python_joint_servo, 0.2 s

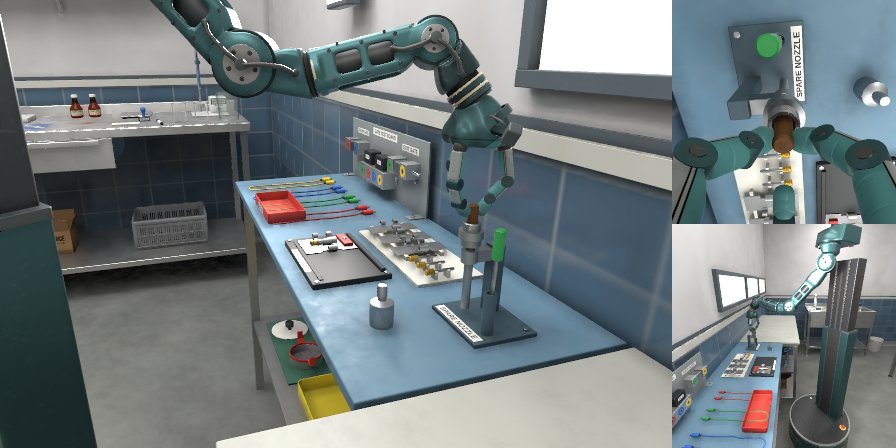R joints 54 34 69 -10 -65 -164, 390 -456 189, 0 0 -100, -36 93 0, 34, tips 0 -16 153, 12 7 153, -40 23 153. Torso joints 843. Base. Camera -303 -742 406, 74 59 -32, 62 -79 0
arm.servo_j([0.941, 0.593, 1.210, -0.183, -1.129, -2.863])
arm.gripper.move(0.034)
arm.move_thumb(0.000, -0.016, 0.153)
arm.move_index(0.012, 0.007, 0.153)
arm.move_middle(-0.040, 0.023, 0.153)
torso.move(0.843)
base.move(0.000, 0.000, 0.000)

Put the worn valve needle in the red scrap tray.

arm.servo_j([0.942, 0.610, 1.301, -0.174, -1.233, -2.885])
arm.gripper.move(0.019)
arm.move_thumb(0.000, 0.000, 0.145)
arm.move_index(-0.002, -0.001, 0.144)
